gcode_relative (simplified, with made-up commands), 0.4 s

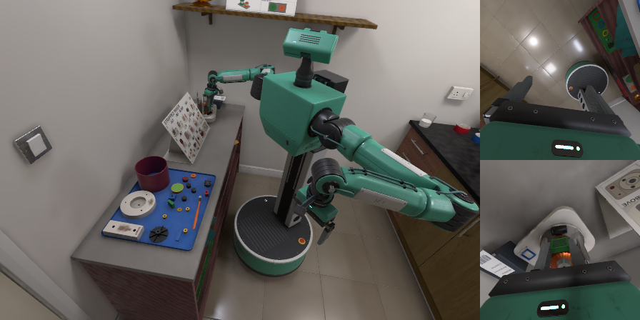R 131 -764 133, 7 -13 -99, 88 48 0, 35. L 389 448 313, 0 0 -100, 0 -100 0, 110. Base. Camera 818 675 900, -44 -64 -63, -85 53 7

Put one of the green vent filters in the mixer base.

T1 G91 G1 X0.5 Y0.6 Z-24.9 A0.0 B0.0 C0.0 S0.0
T2 G91 G1 X0.1 Y-0.3 Z0.1
